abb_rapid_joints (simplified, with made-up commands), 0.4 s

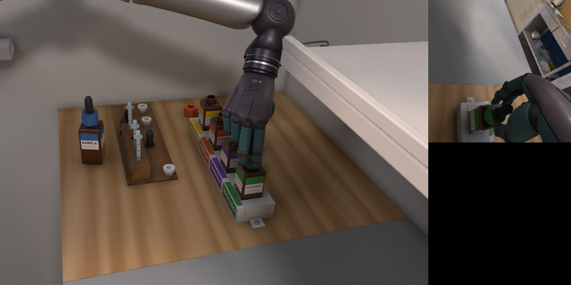R joints 15 83 -65 44 32 90 110, 488 -424 116, 0 0 -100, -95 -31 0, 20, tips 6 29 123, 25 65 125, 5 65 125, -10 43 56, -22 42 50. Torso joints 789. Base. Camera -84 -709 534, 71 46 -53, 57 -82 7
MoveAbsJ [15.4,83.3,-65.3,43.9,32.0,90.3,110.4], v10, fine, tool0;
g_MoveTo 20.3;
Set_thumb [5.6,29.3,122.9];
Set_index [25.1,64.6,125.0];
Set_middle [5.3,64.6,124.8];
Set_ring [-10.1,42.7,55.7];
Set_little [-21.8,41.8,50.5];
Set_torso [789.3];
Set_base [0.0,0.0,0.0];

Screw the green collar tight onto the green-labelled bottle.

MoveAbsJ [15.8,82.7,-65.4,43.3,31.9,91.6,110.7], v20, fine, tool0;
g_MoveTo 35.6;
Set_thumb [7.3,19.0,124.0];
Set_index [25.6,74.6,125.3];
Set_middle [5.4,74.9,125.5];
Set_ring [-10.1,41.7,57.7];
Set_little [-21.8,40.8,51.5];
